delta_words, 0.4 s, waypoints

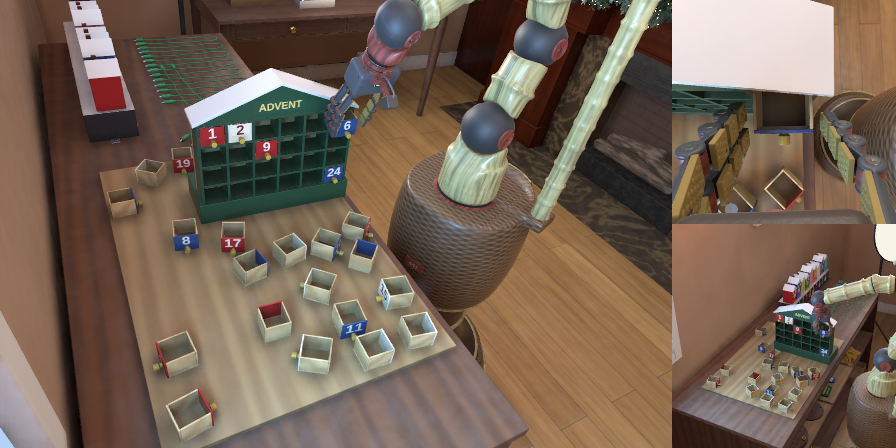R 83 525 959, -19 91 37, 89 0 46, 68. Camera 778, 7 65 76, 99 -11 0

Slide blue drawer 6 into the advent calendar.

R right 19 near 33 cw 1 close 8
